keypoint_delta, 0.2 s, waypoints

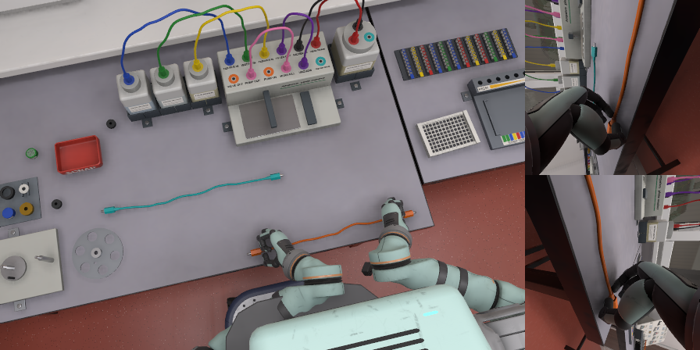R 325 1070 187, 61 78 15, -24 0 97, 5, tips 14 27 90, 15 52 92, 6 36 62. L -1 1070 106, -60 79 -14, 24 0 -97, 4, tips 14 -27 90, 15 -52 91, 6 -36 62. Base. Camera 1801, 0 97 26, 100 0 0

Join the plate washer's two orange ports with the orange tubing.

R500502500498499504500499495t500504500i500495500m500500500 L500502500499500504502500495t500497500i500505500m499499499 B500500500
